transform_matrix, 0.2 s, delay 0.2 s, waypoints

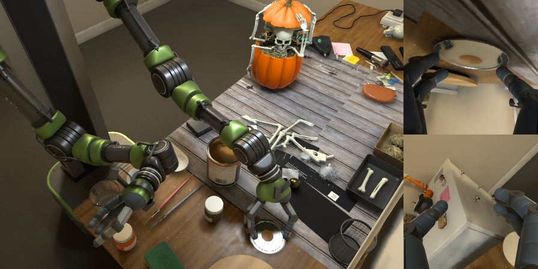R 609 -271 143, -8 -95 -29, -73 25 -63, 65, tips 0 -42 145, 12 41 147, -12 41 147. L 880 40 19, 40 -59 -70, 77 63 -8, 74, tips 0 46 145, 12 -51 146, -12 -40 147. Camera 979 -337 801, -45 50 -75, 75 66 0
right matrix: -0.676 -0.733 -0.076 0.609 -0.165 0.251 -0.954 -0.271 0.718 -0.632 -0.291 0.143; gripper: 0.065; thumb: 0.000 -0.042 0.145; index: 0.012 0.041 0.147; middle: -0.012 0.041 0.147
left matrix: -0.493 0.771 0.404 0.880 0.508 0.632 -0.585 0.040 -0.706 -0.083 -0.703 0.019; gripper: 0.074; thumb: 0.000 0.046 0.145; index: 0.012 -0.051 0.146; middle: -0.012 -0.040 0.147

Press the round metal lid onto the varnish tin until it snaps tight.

right matrix: -0.676 -0.733 -0.076 0.609 -0.165 0.251 -0.954 -0.271 0.718 -0.632 -0.290 0.142; middle: -0.012 0.040 0.146
left matrix: -0.497 0.770 0.399 0.878 0.507 0.632 -0.587 0.041 -0.704 -0.089 -0.705 0.032; gripper: 0.056; thumb: 0.000 0.035 0.145; index: 0.012 -0.038 0.146; middle: -0.012 -0.036 0.147
